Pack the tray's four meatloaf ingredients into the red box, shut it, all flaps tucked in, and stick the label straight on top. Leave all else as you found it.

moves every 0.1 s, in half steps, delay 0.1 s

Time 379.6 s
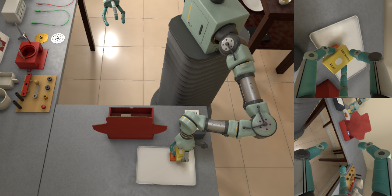C561 R465741506523547415425452454088t500447647i545526647m455526647e507732596 L551785332496594465517466407046t500527644i530486646m470486646e621716341

L518464606514460512500
L506472602514458510500
L488480596512458508500
L472484588510458506500
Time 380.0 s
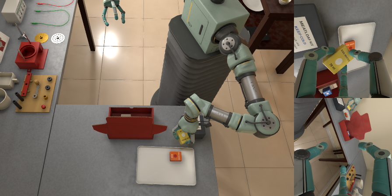C561 R465741506523547415425452454088t500447647i545526647m455526647e507733596 L554778352496596472542476412046t500527644i530486646m470486646e621714340

L455488575508458502500
L443488563508458500500
L431490551508456498500
L427490543506456498500
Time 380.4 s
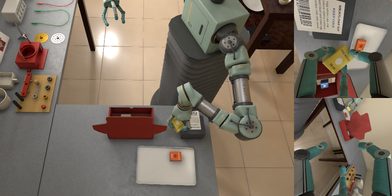C561 R465741506523547415425452454088t500447647i545526647m455526647e507733596 L547776366500597477564482425046t500527644i530486646m470486646e605722340

L423492535504456494500
L421492529504458492500
L420494523502458490500
L420498519502458488500
